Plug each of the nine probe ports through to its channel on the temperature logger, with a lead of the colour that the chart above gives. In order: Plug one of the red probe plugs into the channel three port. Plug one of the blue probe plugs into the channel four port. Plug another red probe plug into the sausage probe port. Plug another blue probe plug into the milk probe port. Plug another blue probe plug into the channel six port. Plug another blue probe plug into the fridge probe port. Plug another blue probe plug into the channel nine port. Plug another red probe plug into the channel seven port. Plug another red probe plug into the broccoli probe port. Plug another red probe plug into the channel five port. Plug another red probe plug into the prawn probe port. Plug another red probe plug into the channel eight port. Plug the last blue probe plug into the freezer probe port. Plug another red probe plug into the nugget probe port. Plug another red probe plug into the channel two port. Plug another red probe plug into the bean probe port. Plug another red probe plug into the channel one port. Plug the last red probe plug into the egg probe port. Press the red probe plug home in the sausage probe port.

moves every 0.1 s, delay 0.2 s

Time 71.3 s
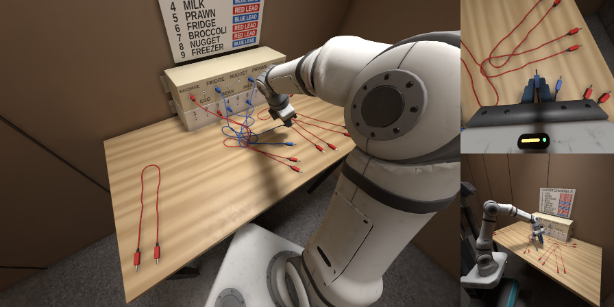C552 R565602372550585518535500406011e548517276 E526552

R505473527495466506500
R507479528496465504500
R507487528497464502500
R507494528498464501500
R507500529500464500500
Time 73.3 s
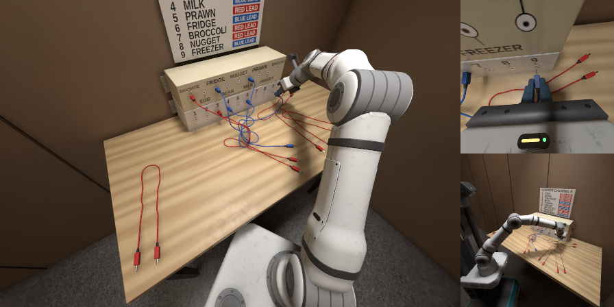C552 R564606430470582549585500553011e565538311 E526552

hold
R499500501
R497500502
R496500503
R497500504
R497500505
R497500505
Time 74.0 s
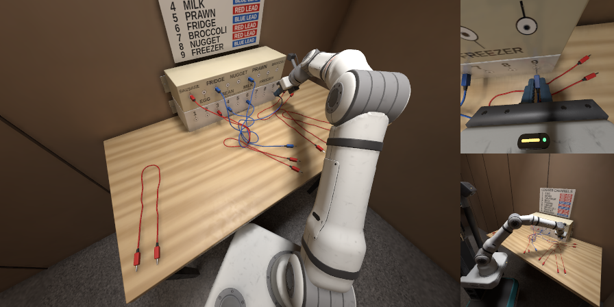C552 R564606430470582549585500552011e565539312 E526552

R496500505
R496499506
R496499507
R496500506501500501500
R495500507502500501500
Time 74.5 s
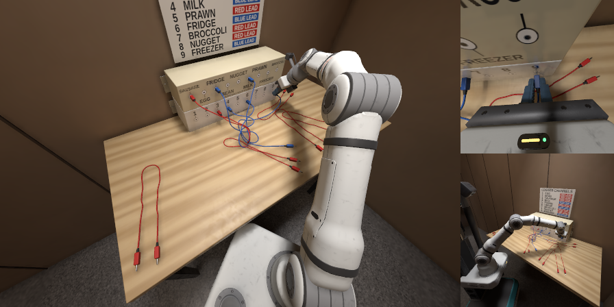C552 R562606433470582549585500553011e564541314 E526552

R495500508
R495500508
hold
hold
R499499502501500500500
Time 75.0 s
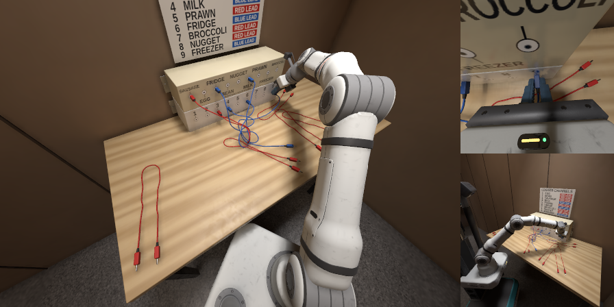C552 R561606434470582549585500553011e564542315 E526552

R500499499500500500500
hold
hold
R500499499500500500518
hold
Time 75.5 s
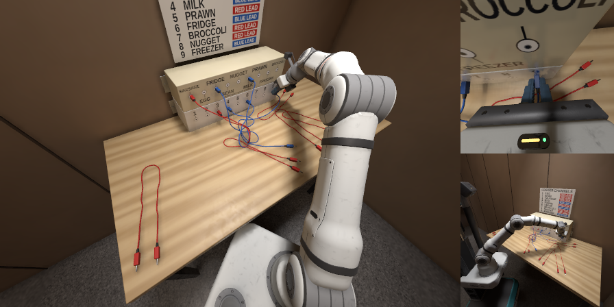C552 R561606434470582549585500553011e564542315 E526552

R501499500
R501500500
hold
hold
R500499499
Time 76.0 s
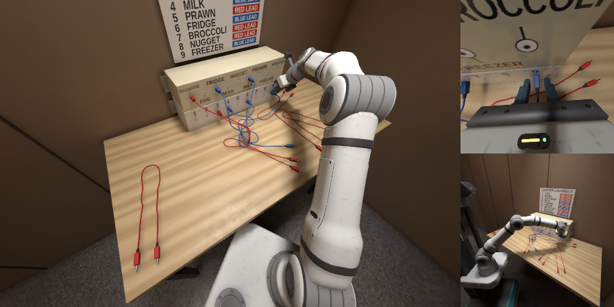C552 R561606434470582549585500553029e564542315 E526552

R504496493500501500500
R510491485
R519481474500504501500
R528475470499507503500
R536475485497517506500
R541482509496526509500
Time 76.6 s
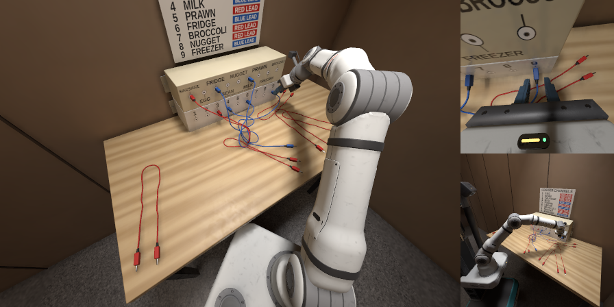C552 R565603428471582549586500551029e565537309 E526552

R539494535496533512500
R536502549498535513500
R531515556500534512500
R526524556501531511500
R511528549501523508500
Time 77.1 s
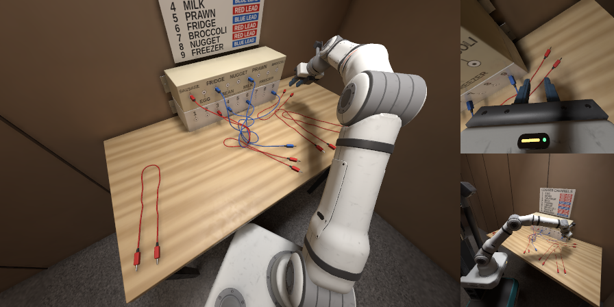C552 R584595435481580556598517508029e571541313 E526552

R496526541502515505500
R488518528502507502500
R489510517501503500500
R493503508
hold
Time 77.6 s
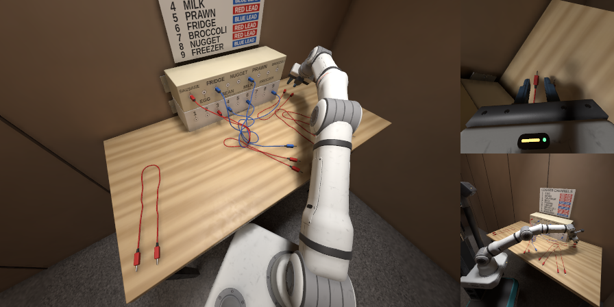C552 R589607457493578562592530474029e572565330 E526552

hold
hold
hold
R497505502500499500491
R495511504
R495518504500499501500
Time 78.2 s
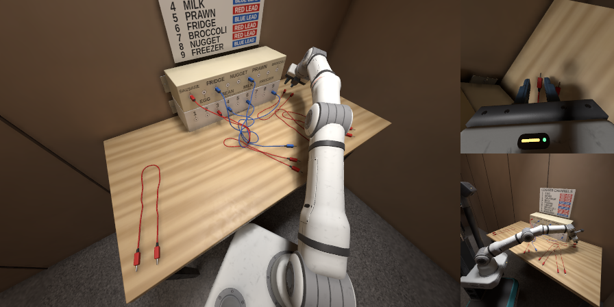C552 R587608460493578562592529473029e571568332 E526552

R496518502
R498515501
R499510501
R500505500
hold
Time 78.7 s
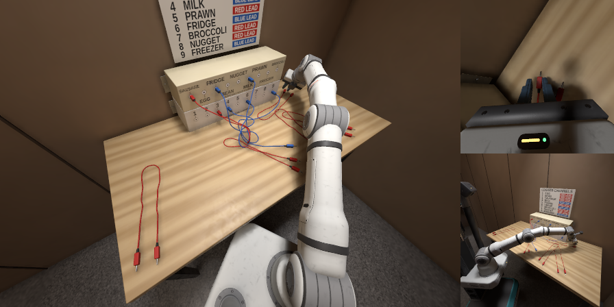C552 R585616461492578562592530474020e570571333 E526552

hold
hold
hold
R500501500501500499500
R500503500
R500504500
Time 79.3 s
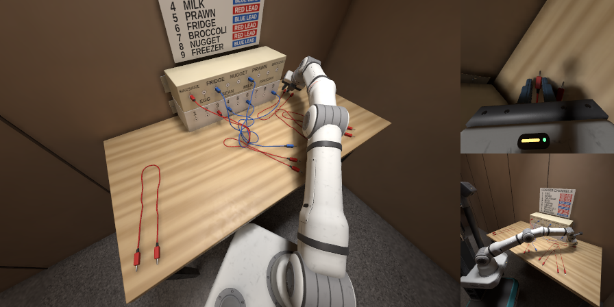C552 R585617461492578562592530474020e570571333 E526552

R500504500
R500504500
R500504500
hold
R500500500
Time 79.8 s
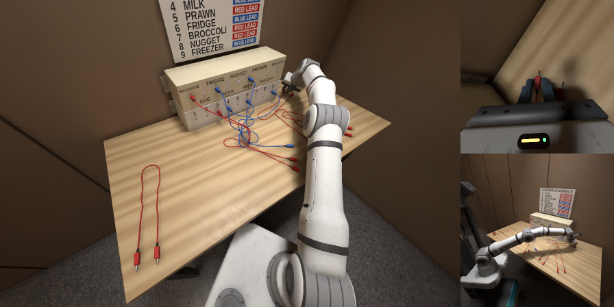C552 R585618461493577563592530475020e570570333 E526552

hold
hold
hold
hold
hold
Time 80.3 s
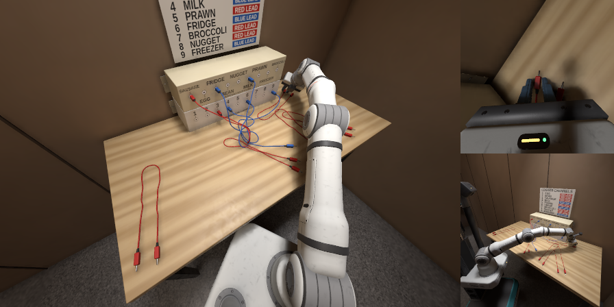C552 R585618461493577563592530475020e570570333 E526552

R500500500500500500480
hold
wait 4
R500500500
R500494499
R500487499
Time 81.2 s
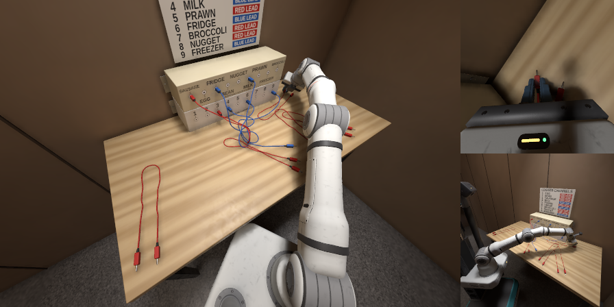C552 R585618461493577563592530475011e570570333 E526552

R500477499
R500477500
R500485500
hold
hold
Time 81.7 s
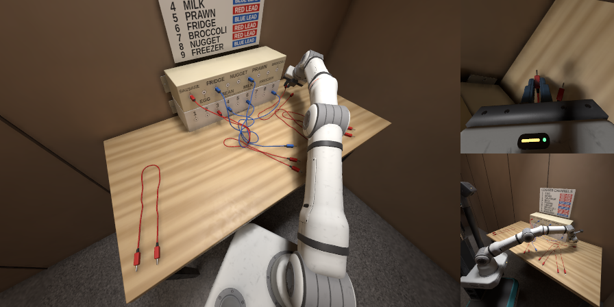C552 R585610461493577563592529474011e570570333 E526552

R500492497499498500500
R501484491498496499500
R503475477496494499500
R505471463494491499500
R506469450493489498500
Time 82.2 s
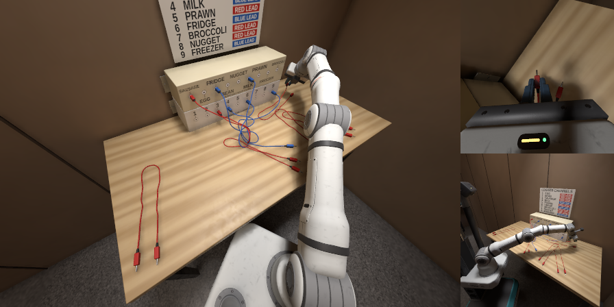C552 R585606459491579561593528477011e571569333 E526552

R507474442491488498500
R504477438491487497500
R504480437491486496500
R500482436492485496500
R497484435492485495500
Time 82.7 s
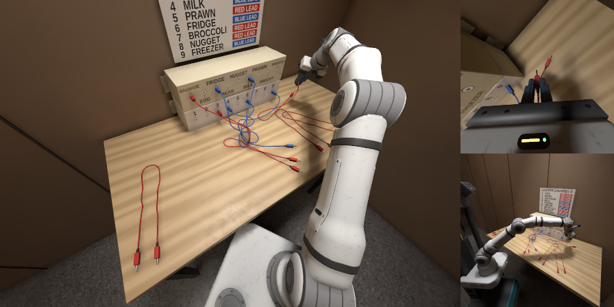C552 R588592432484586548597522493011e572545316 E526552

R490487436495483494500
R482489439498482493500
R470490447502480493500
R458490459506479494500
R446493480510480496500
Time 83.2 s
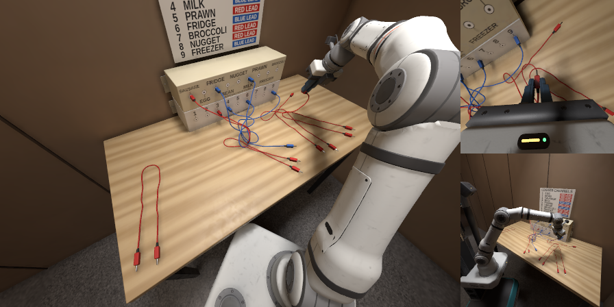C552 R583585401481591537597513520011e568526293 E526552

R442499499513482499500
R445511518512487501500
R452523529509491501500
R460533535506495501500
R467537535504497501500
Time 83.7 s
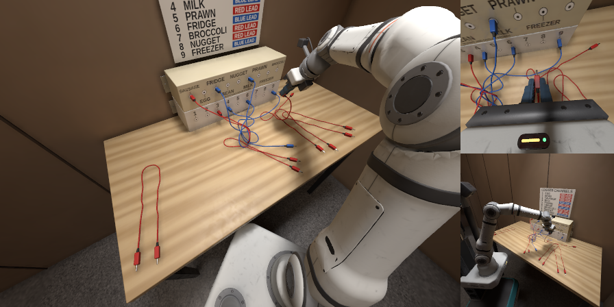C552 R557586398473585546587502549011e559518279 E526552

R476535531503498501500
R482530526
R488522519
R493515512
hold
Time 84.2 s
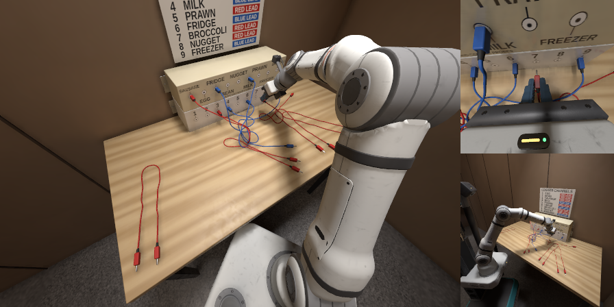C552 R543602413469582549585500553011e556525294 E526552

R499502502
R500500500
hold
hold
R500499500
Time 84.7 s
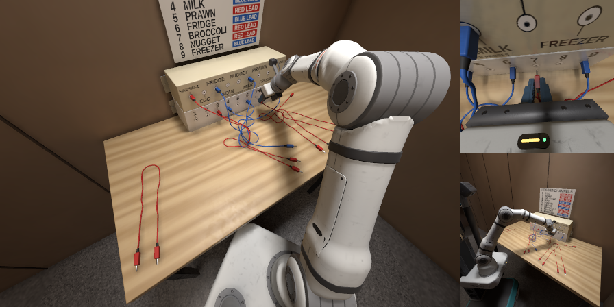C552 R542605415469582549585500553011e555527298 E526552

R499500502
R498500503
R497500503500500501500
R497500503
R497500504
R497500505
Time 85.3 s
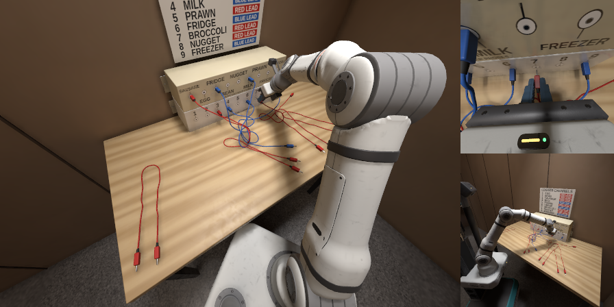C552 R541605416469582549585500553011e555528299 E526552

R497499506
R497499505
R497500506
R496500507
R496501508502500501500
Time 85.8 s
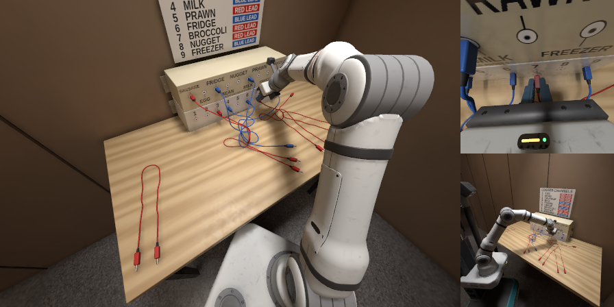C552 R539605418469582549585501553011e554529301 E526552

R496501507
R495501509
R494501509
hold
R496501506
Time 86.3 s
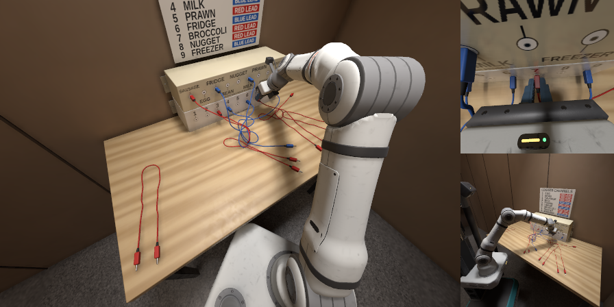C552 R538605420468581549584501554011e554530303 E526552

hold
hold
R498500502
R500500499501501500500
R501500499
R501500499500500500500
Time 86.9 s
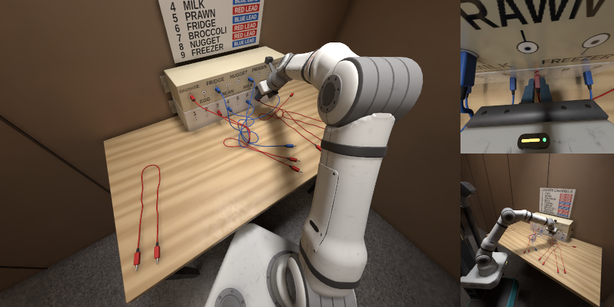C552 R538605420469581549585500553011e554530302 E526552

hold
hold
R501500499499500500518
R501498499
R504493494
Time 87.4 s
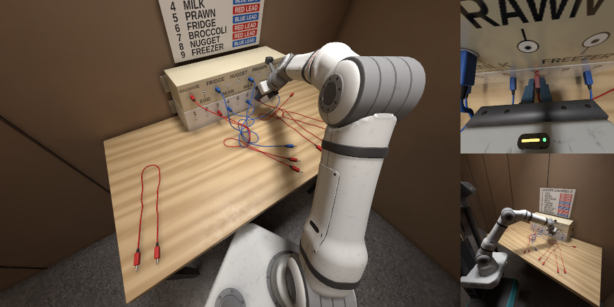C552 R538605420469581549585500553011e554530302 E526552

R507485488500501500500
R515474478500503500500
R523465470499504500500
R532460465497507499500
R540463466495511499500
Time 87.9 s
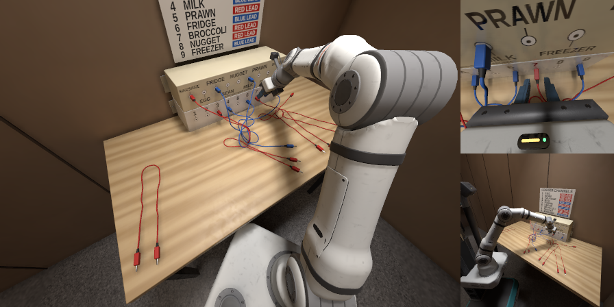C552 R543598414470582550586501551029e555526296 E526552

R550476476492520499500
R559490491490528499500
R559507513490533500500
R555517531491536502500
R546522545494536503500
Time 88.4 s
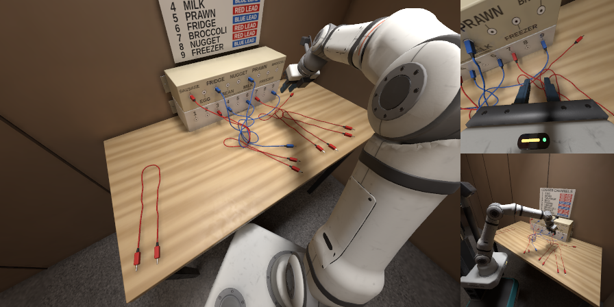C552 R566585403487587547598504521029e559520283 E526552

R539521554497534503500
R530519558500531502500
R524518560502528502500
R516518556503524501500
R512519551503520500500
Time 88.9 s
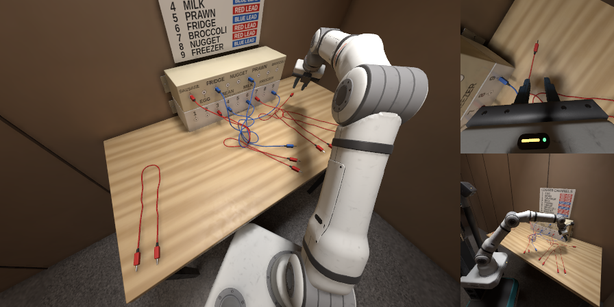C552 R587595427508590542593509463029e564535307 E526552

R507521541503515499500
R505523532503511499500
R503522520503507499500
R502519511
R500510504
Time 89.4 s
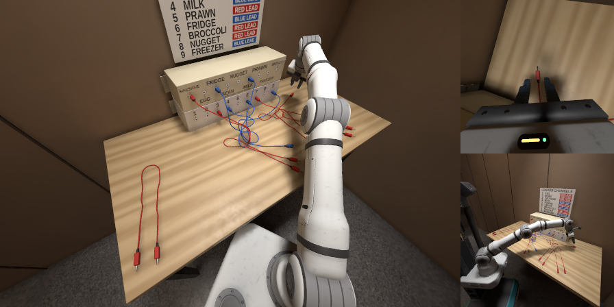C552 R592604448520588542578511439029e566563331 E526552

hold
hold
hold
R501503501
R502508502
R503515503
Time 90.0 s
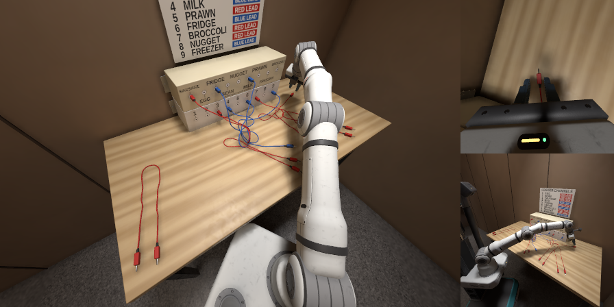C552 R592608449521588543578512438029e565567333 E526552

R502518503501499500500
R501518502
R501515501
R501510500
R500507500
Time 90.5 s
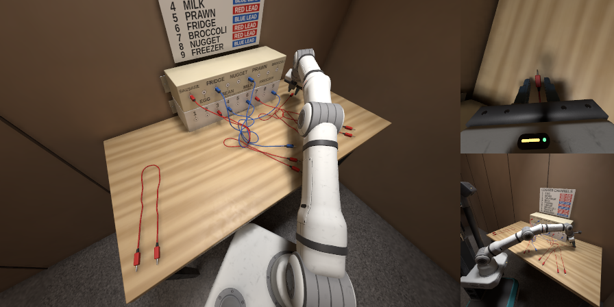C552 R593616451521588544578512439029e566568333 E526552

hold
R500501500500500500471
hold
hold
hold
